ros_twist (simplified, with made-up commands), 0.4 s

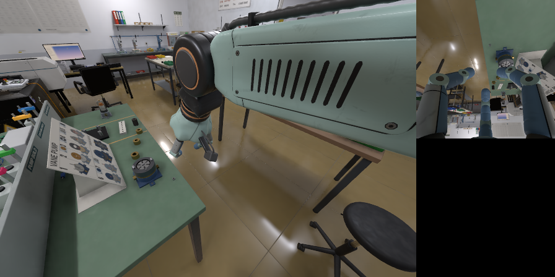R 378 260 309, 38 24 -89, -4 97 25, 46, tips 0 -31 146, 27 16 146, -27 15 147. Base. Camera 68 206 571, 79 -3 -62, -3 -100 0

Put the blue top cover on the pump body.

twist: {linear: {x: 0.000, y: 0.000, z: 0.000}, angular: {x: 0.00, y: 0.00, z: 0.00}}
gripper: {position: 0.046}
thumb: {thumb_x: 0.000, thumb_y: 0.000, thumb_z: 0.000}
index: {index_x: 0.000, index_y: 0.000, index_z: 0.000}
middle: {middle_x: 0.000, middle_y: 0.000, middle_z: 0.000}
cmd_vel: {linear: {x: 0.006, y: 0.066}, angular: {z: 0.064}}
